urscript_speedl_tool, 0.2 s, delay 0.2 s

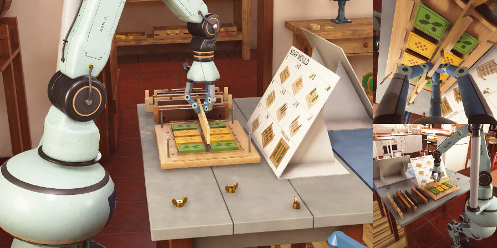R 35 514 1701, -3 100 -3, 100 4 7, 3, tips 0 -13 145, 6 5 143, -5 6 142. Base. Camera 622, -1 31 95, 100 3 0

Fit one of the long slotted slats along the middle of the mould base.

speedl(in_tool([-0.001, -0.001, 0.020, -0.01, -0.01, -0.02]), a=5)
rq_move(252)
set_thumb([0.000, 0.000, 0.000])
set_index([0.000, 0.000, 0.000])
set_middle([0.000, 0.000, 0.000])
set_base([0.000, 0.000, 0.00])
